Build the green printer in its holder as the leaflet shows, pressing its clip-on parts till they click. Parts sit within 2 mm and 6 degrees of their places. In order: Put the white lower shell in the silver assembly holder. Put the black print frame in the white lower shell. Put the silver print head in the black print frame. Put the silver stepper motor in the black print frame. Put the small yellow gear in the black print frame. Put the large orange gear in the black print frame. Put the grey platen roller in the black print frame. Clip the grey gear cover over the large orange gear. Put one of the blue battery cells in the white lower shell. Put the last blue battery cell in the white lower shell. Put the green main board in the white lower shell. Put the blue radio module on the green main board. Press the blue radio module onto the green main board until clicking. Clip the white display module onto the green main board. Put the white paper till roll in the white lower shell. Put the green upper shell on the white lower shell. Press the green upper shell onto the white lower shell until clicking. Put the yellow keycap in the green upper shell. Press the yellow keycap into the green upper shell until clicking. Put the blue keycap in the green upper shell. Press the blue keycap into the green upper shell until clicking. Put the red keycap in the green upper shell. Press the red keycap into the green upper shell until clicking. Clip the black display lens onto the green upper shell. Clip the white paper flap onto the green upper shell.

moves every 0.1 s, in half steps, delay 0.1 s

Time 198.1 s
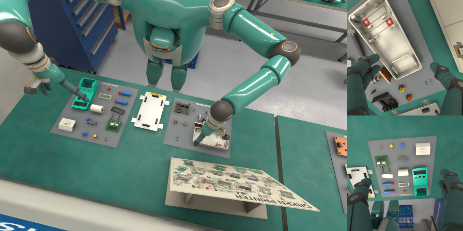C562 R417631334500600500402500521126t500425646i512574647m488574647e388577404 L552676316500600500426500433096t500557645i512444647m488444647e607598363

L507500503500576500500
L506500501498576500500e505496503
L506500501498576500500
L505500503500576500500
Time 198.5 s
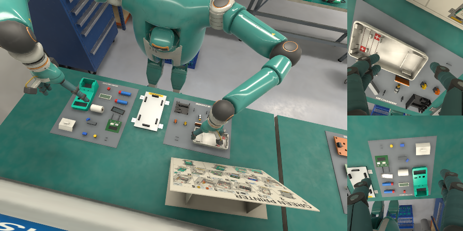C562 R417632334500600500402500521126t500425646i512574647m488574647e388577404 L554676316500600500401500485096t500557645i512444647m488444647e608598364

L507500503500576500500
L507500503500576500500
L507500503500576500500
R500500500 L507500503500576500500e503496504
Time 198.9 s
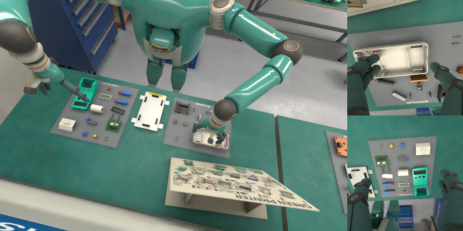C562 R417631334500600500402500521126t500425646i512574647m488574647e388577404 L555676317500600500409500541096t500557645i512444647m488444647e609598365

L506500501500576500500
L504500501500576500500
L507504503500576500500
L506500501498576500500
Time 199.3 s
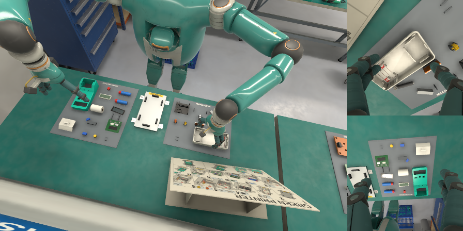C562 R417632334500600500402500521126t500425646i512574647m488574647e388577404 L556676317500600500447500585096t500557645i512444647m488444647e610598365

L507500503500576500500
L505502503500574500500
L504502501500566500500e502496502
L502502502500540500500
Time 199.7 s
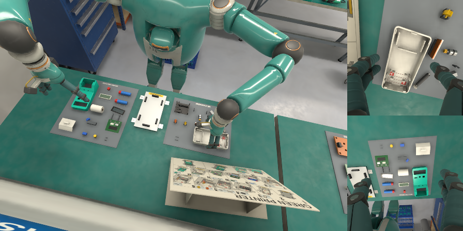C562 R417631334500600500402500521126t500425646i512574647m488574647e388577404 L558676318500600500502500600096t500557645i512444647m488444647e611599366

hold
hold
hold
L502498500500470500500
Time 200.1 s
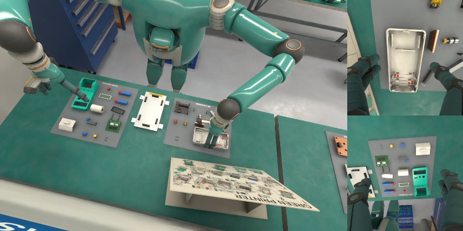C562 R417631334500600500402500521126t500425646i512574647m488574647e388577404 L558676318500600500519500598096t500557645i512444647m488444647e611598366

L504498499500442500500
L506498499500430500500
L506500499500426500500
L504500499500424500500
